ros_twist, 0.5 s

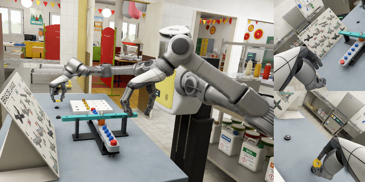R 677 -263 57, 0 0 -100, 96 28 0, 13, tips 15 29 134, 17 69 135, 7 47 74, -11 44 65. L 467 450 220, 0 0 -100, -97 26 0, 36, tips 14 -24 134, 25 -77 135, 7 -77 135, -11 -77 131. Base. Camera 742 1064 440, -38 -90 -23, -92 37 9

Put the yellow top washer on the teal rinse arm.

right_twist: {linear: {x: -0.076, y: 0.192, z: 0.083}, angular: {x: 0.01, y: 0.00, z: 0.56}}
right_gripper: {position: 0.000}
right_thumb: {thumb_x: 0.000, thumb_y: 0.000, thumb_z: -0.002}
right_index: {index_x: 0.000, index_y: 0.000, index_z: 0.000}
right_middle: {middle_x: 0.000, middle_y: 0.002, middle_z: -0.010}
right_ring: {ring_x: 0.000, ring_y: 0.003, ring_z: -0.006}
left_twist: {linear: {x: 0.000, y: 0.000, z: 0.000}, angular: {x: 0.00, y: 0.00, z: 0.00}}
left_gripper: {position: 0.037}
left_thumb: {thumb_x: 0.000, thumb_y: 0.000, thumb_z: 0.000}
left_index: {index_x: 0.000, index_y: 0.000, index_z: 0.000}
left_middle: {middle_x: 0.000, middle_y: 0.000, middle_z: 0.000}
left_ring: {ring_x: 0.000, ring_y: 0.000, ring_z: 0.000}
cmd_vel: {linear: {x: 0.000, y: 0.000}, angular: {z: 0.000}}
